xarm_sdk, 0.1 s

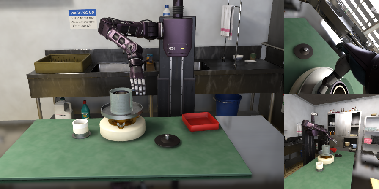R 570 -170 233, 1 -1 -100, 97 26 1, 81, tips 13 -31 89, 18 110 90, 4 111 91, -11 111 87, -26 106 69. Base. Camera 1684 -24 601, -94 -12 -32, -12 99 -2
arm.set_servo_cartesian([569.5, -170.3, 233.4, 179.3, 0.5, 105.1])
arm.set_gripper_position(850)
arm.move_thumb(12.9, -31.0, 88.5)
arm.move_index(18.0, 109.9, 89.7)
arm.move_middle(3.8, 110.8, 90.7)
arm.move_ring(-10.7, 111.0, 87.4)
arm.move_little(-26.0, 105.6, 69.3)
base.move(0.0, 0.0, 0.0)

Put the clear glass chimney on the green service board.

arm.set_servo_cartesian([549.7, -219.1, 249.7, 179.9, 0.3, 102.1])
arm.move_index(17.9, 110.2, 90.1)
arm.move_middle(3.8, 110.8, 90.6)
arm.move_ring(-10.6, 111.4, 88.1)
arm.move_little(-25.8, 105.7, 69.2)
